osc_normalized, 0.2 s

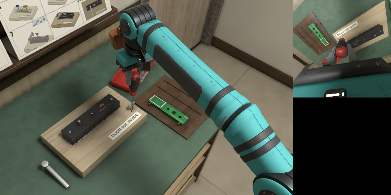R 726 -97 271, 1 0 -100, 24 97 0, 31. Base. Camera 250 427 992, 41 -52 -75, -72 -69 8

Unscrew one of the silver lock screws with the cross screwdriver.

[0.196, 0.013, 0.006, 0.011, 0.001, -0.551, 0.61, 0.000, 0.000, 0.000]
